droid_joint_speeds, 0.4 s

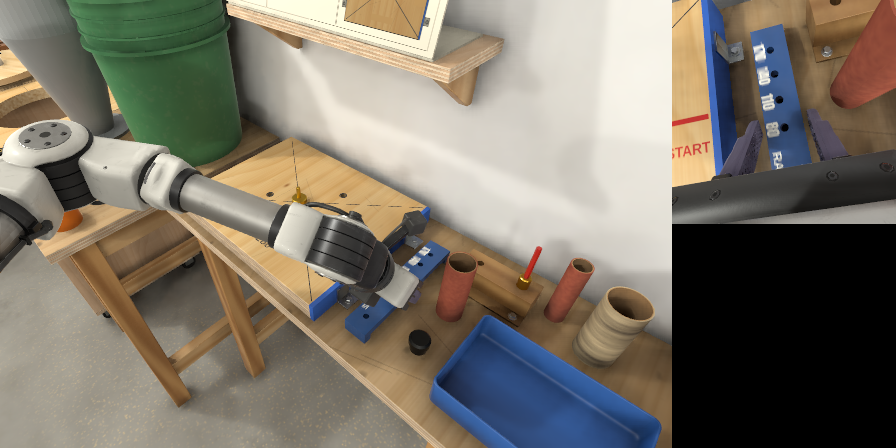R joints -35 94 98 110 123 70 103, 812 -166 23, 57 -6 -82, -11 -99 0, 52. Torso joints 524. Base. Camera 440 -344 534, 57 46 -68, 61 -79 -3

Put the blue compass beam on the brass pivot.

[0.00, 0.00, 0.01, 0.00, 0.01, 0.00, 0.00, 0.89, 0.000, 0.000, 0.000, 0.000]
